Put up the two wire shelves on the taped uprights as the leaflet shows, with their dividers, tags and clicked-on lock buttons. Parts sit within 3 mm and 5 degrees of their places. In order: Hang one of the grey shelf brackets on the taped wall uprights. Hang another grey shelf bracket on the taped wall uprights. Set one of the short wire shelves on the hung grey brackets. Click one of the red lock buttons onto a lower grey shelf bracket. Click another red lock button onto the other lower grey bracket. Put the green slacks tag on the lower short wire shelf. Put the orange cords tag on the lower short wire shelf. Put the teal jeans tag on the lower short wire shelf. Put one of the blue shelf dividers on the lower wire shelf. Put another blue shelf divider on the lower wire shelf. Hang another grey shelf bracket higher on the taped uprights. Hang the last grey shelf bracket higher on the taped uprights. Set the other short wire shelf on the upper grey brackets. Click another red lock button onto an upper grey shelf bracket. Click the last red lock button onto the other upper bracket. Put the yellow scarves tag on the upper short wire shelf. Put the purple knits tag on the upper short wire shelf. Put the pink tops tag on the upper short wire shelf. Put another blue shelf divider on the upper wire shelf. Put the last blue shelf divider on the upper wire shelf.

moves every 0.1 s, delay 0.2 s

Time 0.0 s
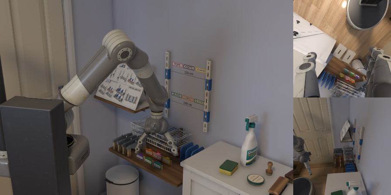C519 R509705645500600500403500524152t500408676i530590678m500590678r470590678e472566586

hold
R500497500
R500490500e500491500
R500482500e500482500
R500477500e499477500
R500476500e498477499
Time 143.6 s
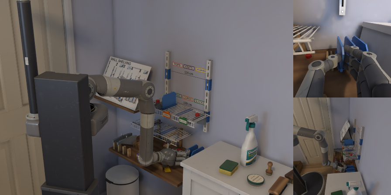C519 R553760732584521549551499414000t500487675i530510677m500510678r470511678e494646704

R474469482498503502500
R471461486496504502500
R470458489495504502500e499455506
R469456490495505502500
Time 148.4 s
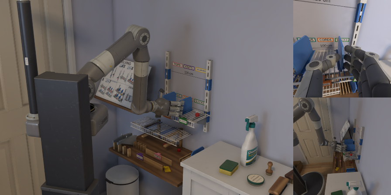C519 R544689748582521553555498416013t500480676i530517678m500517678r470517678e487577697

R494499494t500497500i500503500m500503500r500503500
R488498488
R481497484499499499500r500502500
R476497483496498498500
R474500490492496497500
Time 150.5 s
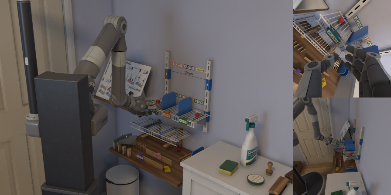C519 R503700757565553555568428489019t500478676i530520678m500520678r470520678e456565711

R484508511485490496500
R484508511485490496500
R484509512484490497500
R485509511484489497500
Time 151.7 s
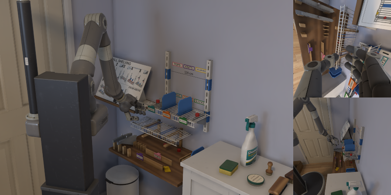C519 R483713772548578539542440568019t500478676i530520678m500520678r470520678e431565718

R488511509488485499500
R488512508489485500500
R489512507489485500500
R489512507490484500500
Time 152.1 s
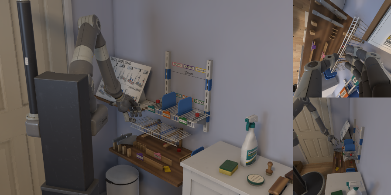C519 R477718775541585534524454585019t500478676i530520678m500520678r470520678e424569721

R489513507492483501500
R490514505493483501500
R491514505493483502500
R490513506493482502500
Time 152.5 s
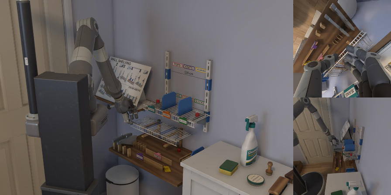C519 R472723778533589532504465594019t500478676i530520678m500520678r470520678e425572723

R492513506494482502500
R494514506496482503500
R495514507496482503500
R497514509497482503500
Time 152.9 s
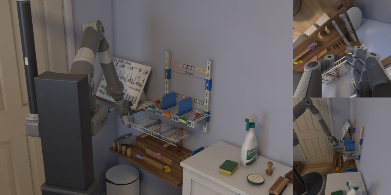C519 R468729781522593530479474594019t500478676i530520678m500520678r470520678e435575725

R497514510497481503500
R499514510498481504500
R500514510498482505500
R501515510499482505500
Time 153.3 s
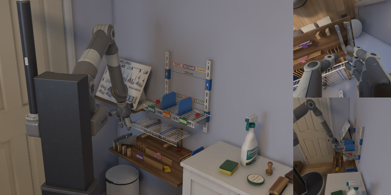C519 R466736785508595530451478584019t500478676i530520678m500520678r470520678e449581724

R502516511500483504500
R505517510500486504500
R506518509500490504500
R504518506500494503500
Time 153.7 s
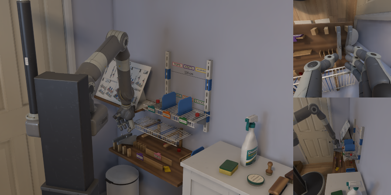C519 R467743789496596529434476571019t500478676i530520678m500520678r470520678e465591722

R501517502
R499510500
hold
hold
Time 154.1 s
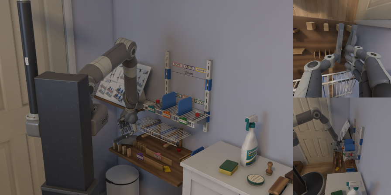C519 R468750791491596528430474566019t500478676i530520678m500520678r470520678e470599722

hold
R500508500
R499515500
R499518500
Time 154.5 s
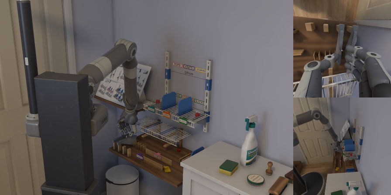C519 R468751791491596528430474566019t500478676i530520678m500520678r470520678e471600722

R500517500
R500516499
R500514499
R500508500
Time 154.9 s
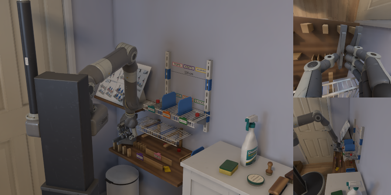C519 R468758791491596528430474566019t500478676i530520678m500520678r470520678e471607724

hold
R500500500
hold
R500500500500501500500t500503500i500497500m500496500r500496500
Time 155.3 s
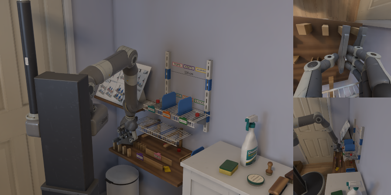C519 R468761791491596528430474566019t500478676i530520678m500520678r470520678e471609724

Rt500504500i500496500m500495500r500495500
Rt500504500i500496500r500495500
Rt500504500i500496500m500495500r500495500
Rt500499500i500496500m500499500r500499500
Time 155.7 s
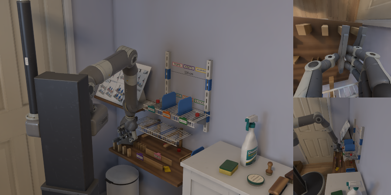C519 R468761791491596528431474567013t500480676i530517678m500516678r470516678e471609724

Rt500505498i500498499m500497499r500497499
Rt500518492i500493497m500492496r500491496
Rt500529486i500487495m500486494r500485494
R500499500t500531483i500485493m500484493r500483492
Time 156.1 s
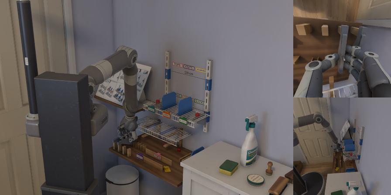C519 R468761791491596528431474567010t500481675i530515678m500515678r470514678e471609724

R500492500t500530484i500484493m500484493r500483493
R500484500
R499476499
R498469496499500499500
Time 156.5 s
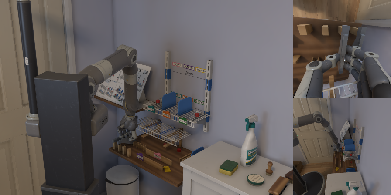C519 R468757791491595528431474567008t500483675i530515677m500514677r470514678e471606724

R497462490498500499500
R497457485496501499500e482456493
R502452482495502498500
R505449484494502498500
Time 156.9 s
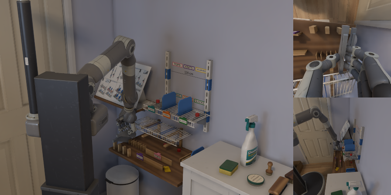C519 R467740786493597525431477569008t500483675i530515677m500514677r470514678e466590721

R507449485494501498500
R508449487495501498500
R508448489496501498500
R507447491496501499500
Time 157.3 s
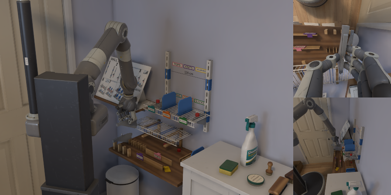C519 R470720780496598519432484571008t500483675i530515677m500514677r470514678e458570714

R506447492496500500500
R507447493497500500500
R510447494
R514448497
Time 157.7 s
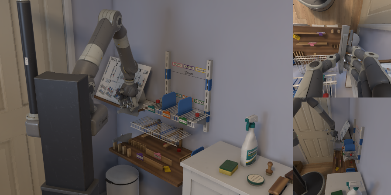C519 R473694776498599515432487572008t500483675i530515677m500514677r470514678e452555703

R522452504500500501500
R529457511501499501500
R534461516502499501500
R535463517503499501500
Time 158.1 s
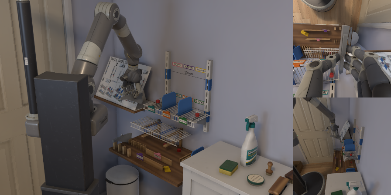C519 R483674778497599516431486571008t500483675i530515677m500514677r470514678e452548694

R536463517503499500500
R537464517504499500500
R536467517504499501500
R535470518504499501500
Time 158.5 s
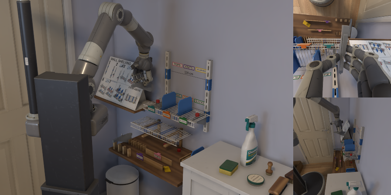C519 R497659785496598521430483570008t500483675i530515677m500514677r470514678e458549692

R531479518503499500500
R526489517
R519497516
R514501513501500500500
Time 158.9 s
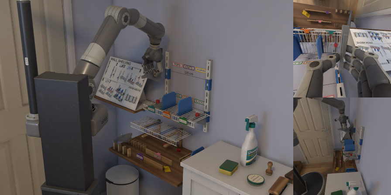C519 R511650792495597524430479568008t500483675i530515677m500514677r470514678e464555695

R507501507
R502500502
R499499500501500499500
R499500500
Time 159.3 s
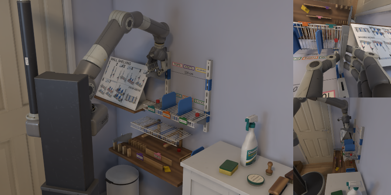C519 R515650796495597524430479568008t500483675i530515677m500514677r470514678e467559698

hold
hold
R501500502499500499500
R502500504
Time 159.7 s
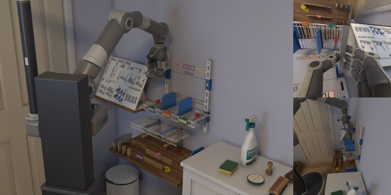C519 R514650796495597525430479568008t500483675i530515677m500514677r470514678e467559698

R502501505
R503500504
R504500503
R504500504
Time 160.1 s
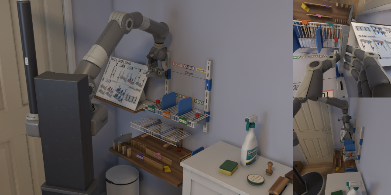C519 R515651798496597524429480568008t500483675i530515677m500514677r470514678e467561700

R505500505
R506501506
R506502505
R503505503
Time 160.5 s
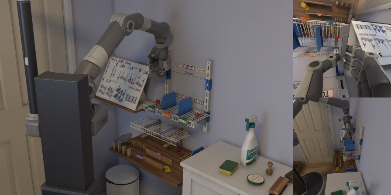C519 R518651800496597524429480568008t500483675i530515677m500514677r470514678e469564702

R501507501
R500506500500500499500
R500504500
hold
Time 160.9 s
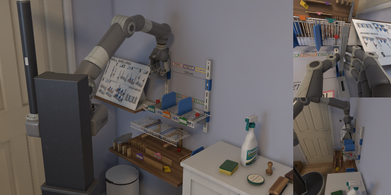C519 R518654801496597524429481568008t500483675i530514677m500514677r470514678e469565703

R501501500
hold
R500500500
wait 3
Rt500525487i500486494m500486494r500486494
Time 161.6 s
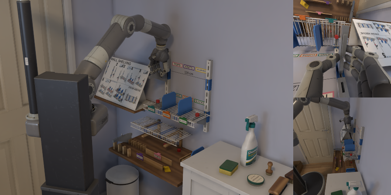C519 R518654801497597524429481568009t500482675i530515677m500515677r470514678e469565702

Rt500511496i500494498m500494498r500494498
Rt500499500i500501500m500501500r500501500
Rt500498500i500502500m500502500r500502500
Rt500498500i500503500m500503500r500503500
hold
Rr500501500
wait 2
R498493498
R496485495
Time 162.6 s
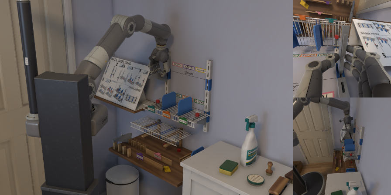C519 R518654800497597524429481568015t500480675i530518678m500518678r470517678e469565703

R493476492
R489472488
R481476480499500501500t500499500i500501500m500501500r500502500
R473484471499500502500m500502500r500503500
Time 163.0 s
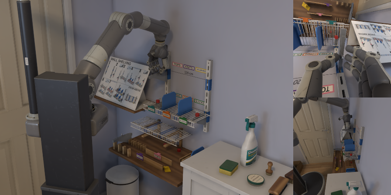C519 R515645797497597524429481568015t500480675i530518678m500518678r470517678e466559698

R467496466499499502500t500498500
R464506467499499503500i500501500
R465519476499499503500
R469530486499499503500
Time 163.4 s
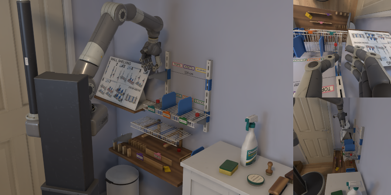C519 R500643783494597524429479568018t500478675i530519678m500520678r470520678e458546686

R472541496500498504500
R475547502501498504500
R478550505502499503500
R478550506502499502500
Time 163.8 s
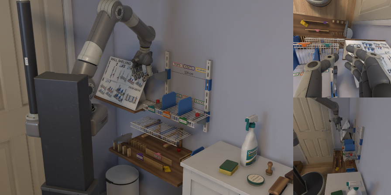C519 R489659781489596524429475566019t500478675i530520678m500520678r470520678e457546687

R478550505502499501500
R479551505502499501500
R478550506
R478550506501500501500
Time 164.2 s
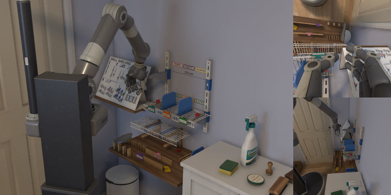C519 R479681784486596526429472564019t500478675i530520678m500520678r470520678e461553694

R478550506
R478550506501500500500
R479550507501500499500
R479550508
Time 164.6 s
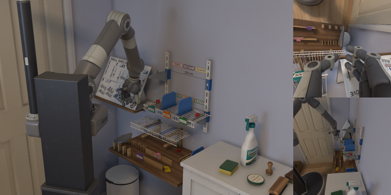C519 R469703786485595527429471564019t500478675i530520678m500520678r470520678e464563704

R482550511501501498500
R485551514501502497500
R488551517501502497500
R492549519501502498500
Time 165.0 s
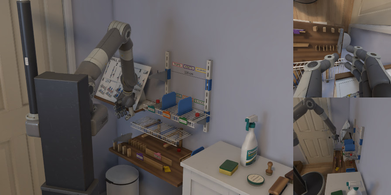C519 R461726791488595527429472565019t500478675i530520678m500520678r470520678e463578717

R497543518501502498500
R502536515
R502527509501501499500
R501519503
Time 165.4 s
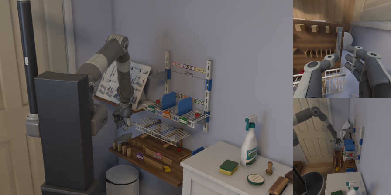C519 R460745799491596528430474566019t500478675i530520678m500520678r470520678e460596726

R500510501
R500503500
hold
hold
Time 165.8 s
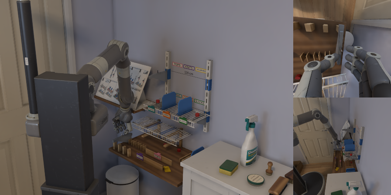C519 R460751800491596528430474567019t500478675i530520678m500520678r470520678e460601728

R501507500
R501514501
R500518501
R500517501
R500516499
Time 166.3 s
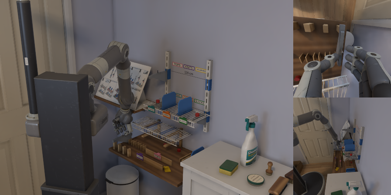C519 R460755800491596528430474567019t500478675i530520678m500520678r470520678e461605729

R500513500
R500508500
R500502500
hold
